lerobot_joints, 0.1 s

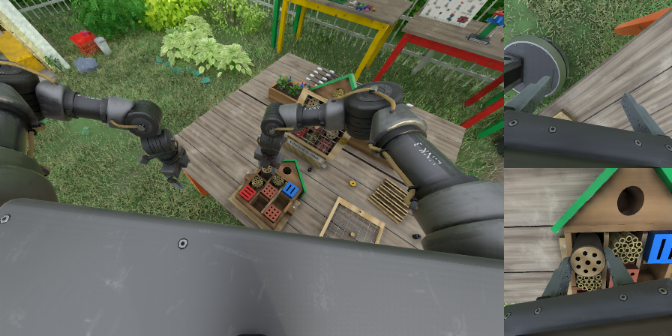R joints 80 -1 -114 80 -65 -6 14, 478 -14 119, 0 0 -100, -37 -93 0, 51. L joints 88 48 -123 121 -60 -17 72, 390 325 160, 0 -1 -100, 100 7 0, 110. Torso joints 840. Base. Camera 115 8 777, 48 6 -88, 12 -99 0
{"right_j1.pos": 79.6, "right_j2.pos": -1.4, "right_j3.pos": -113.6, "right_j4.pos": 80.3, "right_j5.pos": -65.2, "right_j6.pos": -6.4, "right_j7.pos": 14.2, "right_grip.pos": 46, "left_j1.pos": 88.3, "left_j2.pos": 48.2, "left_j3.pos": -122.5, "left_j4.pos": 120.8, "left_j5.pos": -60.4, "left_j6.pos": -17.4, "left_j7.pos": 72.0, "left_grip.pos": 100, "t1.pos": 839.5, "forward.pos": 0.0, "left.pos": 0.0, "turn_left.pos": 0.0}

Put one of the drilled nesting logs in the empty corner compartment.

{"right_j1.pos": 76.8, "right_j2.pos": -2.2, "right_j3.pos": -115.1, "right_j4.pos": 76.7, "right_j5.pos": -63.1, "right_j6.pos": -7.5, "right_j7.pos": 11.7, "right_grip.pos": 37, "left_j1.pos": 88.3, "left_j2.pos": 48.2, "left_j3.pos": -122.5, "left_j4.pos": 120.8, "left_j5.pos": -60.3, "left_j6.pos": -17.5, "left_j7.pos": 72.0, "left_grip.pos": 100, "t1.pos": 839.6, "forward.pos": -0.1, "left.pos": 0.0, "turn_left.pos": 0.0}
